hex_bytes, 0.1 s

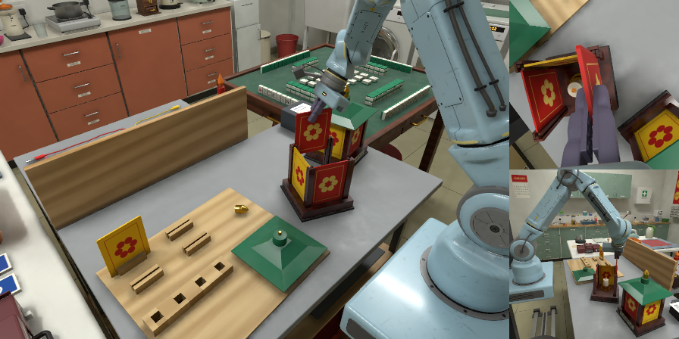R 141 427 798, -47 87 -16, -32 0 95, 2. Base. Camera 665, -1 60 80, 100 2 0

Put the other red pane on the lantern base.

79F7FF8AB800800800FFF800800800
